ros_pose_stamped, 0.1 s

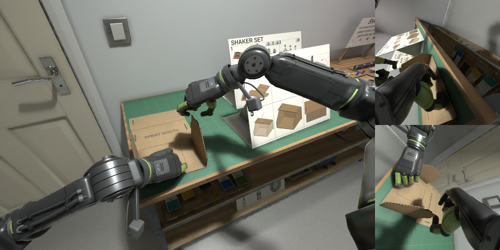R 481 -159 131, 33 5 -94, 15 98 10, 18, tips 16 24 107, 17 70 107, 6 44 74, -10 40 66, -22 39 60. L 398 -43 4, 58 0 -82, -3 100 -2, 20, tips 16 -22 107, 17 -71 108, 7 -44 74, -9 -41 65, -21 -39 59. Base. Head -16 41. Camera 103 -26 441, 72 -21 -66, -28 -96 0
right_pose: {position: {x: 0.4813, y: -0.1585, z: 0.1307}, orientation: {x: 0.082, y: 0.982, z: 0.038, w: 0.165}}
right_gripper: {position: 0.0184}
right_thumb: {thumb_x: 0.0164, thumb_y: 0.0236, thumb_z: 0.1067}
right_index: {index_x: 0.0168, index_y: 0.0704, index_z: 0.1074}
right_middle: {middle_x: 0.0062, middle_y: 0.0436, middle_z: 0.0744}
right_ring: {ring_x: -0.0098, ring_y: 0.0403, ring_z: 0.0659}
right_little: {little_x: -0.0215, little_y: 0.0391, little_z: 0.0596}
left_pose: {position: {x: 0.3981, y: -0.0426, z: 0.0044}, orientation: {x: -0.017, y: 0.953, z: -0.004, w: 0.304}}
left_gripper: {position: 0.0202}
left_thumb: {thumb_x: 0.0163, thumb_y: -0.0224, thumb_z: 0.1066}
left_index: {index_x: 0.0167, index_y: -0.0715, index_z: 0.1075}
left_middle: {middle_x: 0.0065, middle_y: -0.0437, middle_z: 0.0738}
left_ring: {ring_x: -0.0095, ring_y: -0.0407, ring_z: 0.0654}
left_little: {little_x: -0.0213, little_y: -0.0391, little_z: 0.0591}
base: {forward: 0.0000, left: 0.0000, turn_left: 0.000}
head: {pan: -0.282, tilt: 0.714}

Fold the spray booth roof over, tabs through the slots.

right_pose: {position: {x: 0.5065, y: -0.1389, z: 0.1392}, orientation: {x: 0.160, y: 0.977, z: 0.026, w: 0.141}}
right_gripper: {position: 0.0185}
right_thumb: {thumb_x: 0.0162, thumb_y: 0.0235, thumb_z: 0.1067}
right_index: {index_x: 0.0166, index_y: 0.0705, index_z: 0.1075}
right_middle: {middle_x: 0.0062, middle_y: 0.0436, middle_z: 0.0740}
right_ring: {ring_x: -0.0099, ring_y: 0.0406, ring_z: 0.0658}
right_little: {little_x: -0.0213, little_y: 0.0391, little_z: 0.0597}
left_pose: {position: {x: 0.4082, y: -0.0423, z: 0.0098}, orientation: {x: -0.024, y: 0.945, z: 0.001, w: 0.326}}
left_gripper: {position: 0.0220}
left_thumb: {thumb_x: 0.0165, thumb_y: -0.0218, thumb_z: 0.1068}
left_index: {index_x: 0.0162, index_y: -0.0726, index_z: 0.1076}
left_middle: {middle_x: 0.0066, middle_y: -0.0438, middle_z: 0.0732}
left_ring: {ring_x: -0.0095, ring_y: -0.0407, ring_z: 0.0657}
left_little: {little_x: -0.0212, little_y: -0.0391, little_z: 0.0594}
base: {forward: 0.0000, left: 0.0001, turn_left: 0.000}
head: {pan: -0.281, tilt: 0.714}
